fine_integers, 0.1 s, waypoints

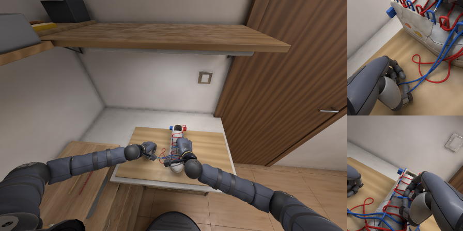R 484 16 963, 38 27 -88, 91 5 41, 0, tips 17 36 106, 19 53 108, 7 44 67, -10 41 59, -22 41 53. L 471 164 868, -2 -10 -99, -97 25 0, 5, tips 18 -32 106, 18 -61 108, 7 -43 74, -10 -40 66, -22 -39 60. Base. Camera 132 7 1561, 71 6 -70, 8 -100 0
48386,1564,96268,19675,21954,7202,0,1723,3649,10575,1888,5345,10787,676,4442,6652,-1037,4144,5916,-2159,4084,5340,47124,16393,86767,18735,-24229,990,502,1795,-3225,10636,1804,-6123,10793,668,-4333,7400,-978,-4032,6608,-2157,-3928,5963,0,0,0

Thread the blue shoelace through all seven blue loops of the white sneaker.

48390,1544,96181,19733,21942,7261,0,1742,3912,10449,1895,5095,10680,674,4451,6654,-1061,4167,5906,-2107,4084,5326,47106,16385,86674,18698,-24185,1022,0,1793,-3722,10633,1887,-5474,10795,666,-4341,7418,-990,-3942,6556,-2116,-3841,5870,3,0,5
